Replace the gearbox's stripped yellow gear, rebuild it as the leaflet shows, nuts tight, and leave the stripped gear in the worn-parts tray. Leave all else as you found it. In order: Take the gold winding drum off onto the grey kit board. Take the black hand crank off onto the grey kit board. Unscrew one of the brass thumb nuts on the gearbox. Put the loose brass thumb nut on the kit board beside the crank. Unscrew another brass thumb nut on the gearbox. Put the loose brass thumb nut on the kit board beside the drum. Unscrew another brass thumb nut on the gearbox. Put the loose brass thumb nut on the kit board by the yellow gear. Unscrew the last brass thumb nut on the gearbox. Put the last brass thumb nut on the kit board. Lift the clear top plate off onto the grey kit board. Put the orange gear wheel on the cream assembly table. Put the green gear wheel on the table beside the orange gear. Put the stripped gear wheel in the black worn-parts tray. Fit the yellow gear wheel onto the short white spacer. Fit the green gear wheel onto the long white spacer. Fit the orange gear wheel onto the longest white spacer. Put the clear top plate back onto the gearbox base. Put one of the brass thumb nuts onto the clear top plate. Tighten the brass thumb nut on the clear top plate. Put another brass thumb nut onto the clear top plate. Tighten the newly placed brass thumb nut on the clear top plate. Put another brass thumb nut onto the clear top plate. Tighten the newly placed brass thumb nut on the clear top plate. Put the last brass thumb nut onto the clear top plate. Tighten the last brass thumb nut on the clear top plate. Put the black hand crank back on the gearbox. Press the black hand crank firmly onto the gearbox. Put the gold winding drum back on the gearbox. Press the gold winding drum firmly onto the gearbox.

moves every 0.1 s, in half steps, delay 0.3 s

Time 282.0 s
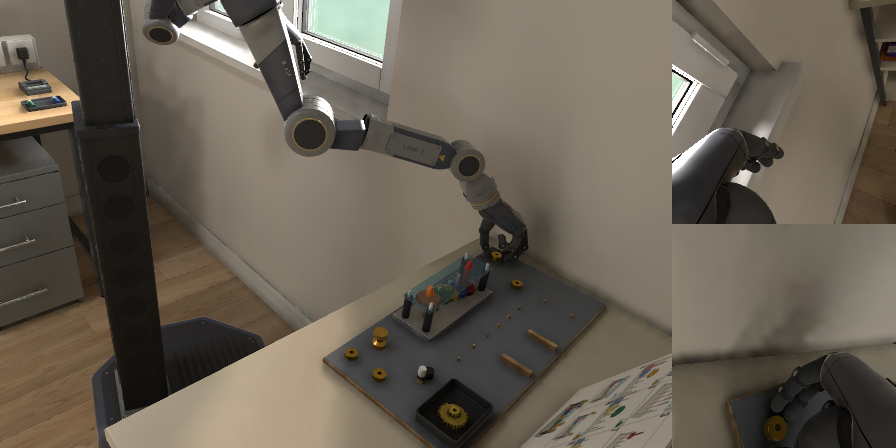C532 R599662493500600500600500492022t515528624i523566625m506566625r490540566l479539560e496597488 L474605599483598499402483493096t515512623i521394624m504394625r487393622l472396602e394588625

Rt500499500i500496500m501500500
Rt500504499i500499500m500499499
Rt501510497i499498499m500497498r500500498l500500498
Rt501514496i499497498m499494497r500500497l501500497
Rt501510497m500496498
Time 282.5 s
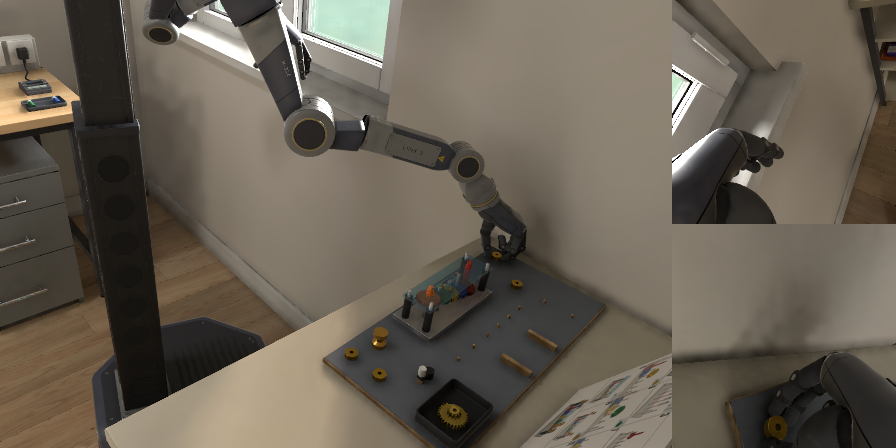C532 R599662493500600500600500492017t515530625i524561626m507562626r490540566l479539560e496597488 L474605599483598499402483493096t515512623i521394624m504394625r487393622l472396602e394588625

R498496501t501509498i499495499m500495499r500500497l501501497
R498482501m500495499r500500497
R497466499500496500500m500494498l500500498
R497446497500478500500t501510497r499500497l500500498e498502482
R493428494500458500500l500500498
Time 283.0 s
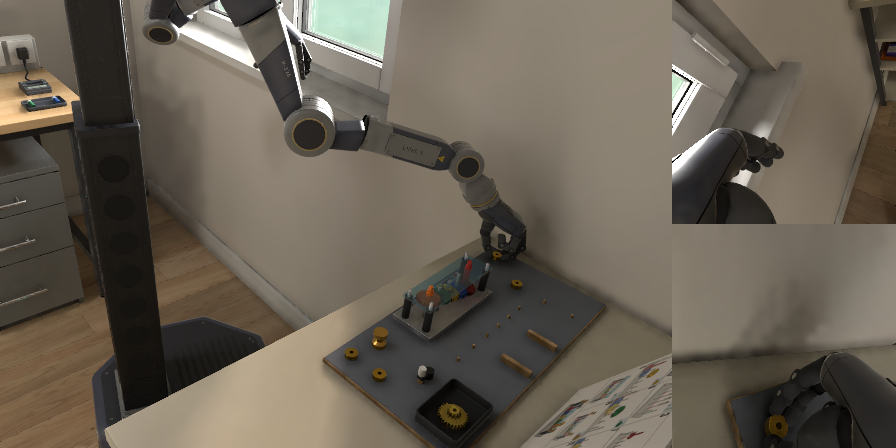C532 R599662493500600500600500492015t515532624i523562625m506562625r491540562l479540556e496597488 L474605599483598499402483493096t515512623i521394624m504394625r487393622l472396602e394588625

R480420480502446499500t501511497i500495498r500501497l500501498
R464424464503440501500t500513496i499494498m499494497l500501498
R447448447501434502500i499493498m499493497r500501498
R434474435500432500500r499501498l500501499
R430490430502436499500t501513496l500501499
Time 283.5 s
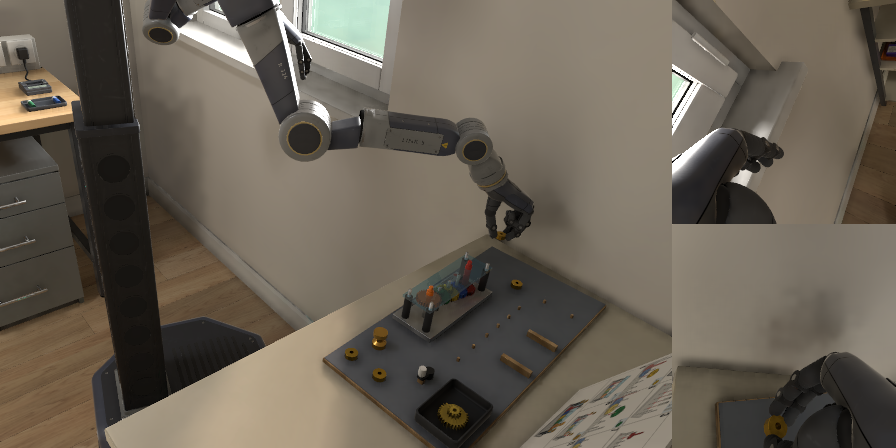C532 R596644490501600500597499525014t516532624i524562625m507561625r490541558l479540553e494598481 L474605599483598498402483493096t515512623i521394624m504394625r487393622l472396602e394588625

R433498433503442501500i499494498r500501499
R447506447501454502500
R464514466501468502500
R481516483501482502500
R493512494
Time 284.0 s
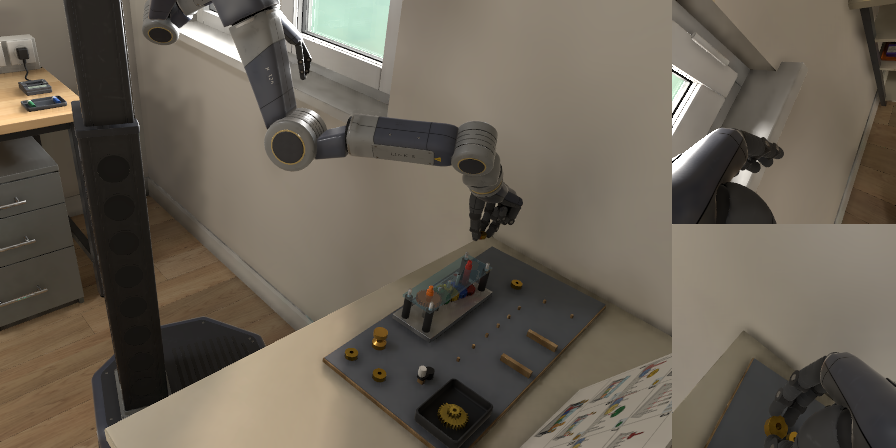C532 R579639473501600500567499574014t515532624i523562625m506561625r490542556l478542551e491598472 L474605599483598499402483493096t515512623i521394624m504394625r487393622l472396602e394588625

hold
R498500501
hold
hold
R497500499
